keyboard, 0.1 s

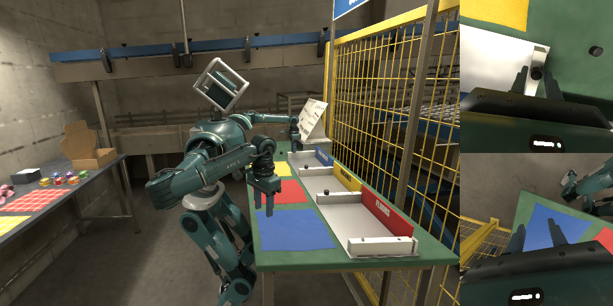R 80 403 660, -1 100 0, -52 -1 86, 46. L 404 499 1543, 0 100 1, 2 -1 100, 34. Base. Camera 559, -2 30 95, 100 7 0

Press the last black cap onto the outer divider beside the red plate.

-
